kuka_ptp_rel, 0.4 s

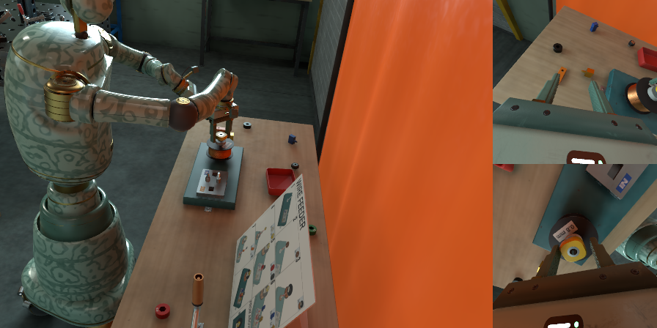R joints 95 9 -88 75 121 -111 -21, 539 -14 115, -1 -1 -100, -84 -55 1, 56. L joints 52 52 -59 137 47 -104 -77, 504 206 128, 79 0 -61, 1 -100 1, 56. Torso joints 272. Base. Camera 384 -1374 886, 16 83 -54, 99 -13 9

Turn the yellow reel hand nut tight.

R: PTP_REL {A1 -1.75, A2 -0.03, A3 2.77, A4 0.19, A5 -0.93, A6 -2.67, A7 -15.98}
R: GRIP(3.1)
L: PTP_REL {A1 0.01, A2 -0.07, A3 -0.02, A4 0.06, A5 0.03, A6 -0.18, A7 0.08}
SET_base({forward 0.1, left 0.1, turn_left 0.06})
